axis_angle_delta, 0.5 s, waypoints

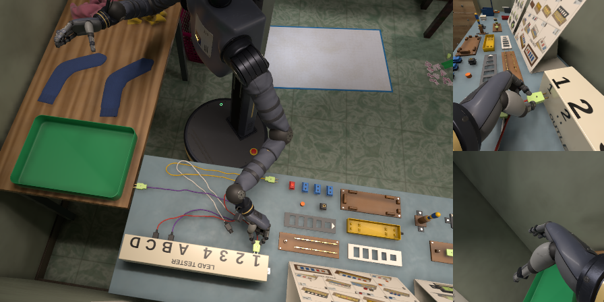R 536 -170 432, 57 82 -6, 80 -53 28, 96, tips 15 -12 123, 21 106 124, 4 106 125, -13 107 122, -28 104 102. L 295 696 58, 39 50 -77, 78 -63 -1, 4, tips 15 -33 124, 16 -61 125, 7 -45 63, -10 -43 56, -22 -42 51. Base. Camera 522 787 1383, -22 -33 -92, -86 52 2

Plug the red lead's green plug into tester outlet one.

right position: 0.0 0.0 0.0
left position: 0.5 0.6 0.0; rotation: 0.31 -0.95 0.02 0.1; gripper: 0.0; thumb: 0.3 -2.2 -0.8; index: 0.4 2.1 -0.8; middle: 0.0 0.0 0.0; ring: 0.0 0.0 0.1; little: 0.1 0.1 0.0
base: 0.0 0.0 0.0
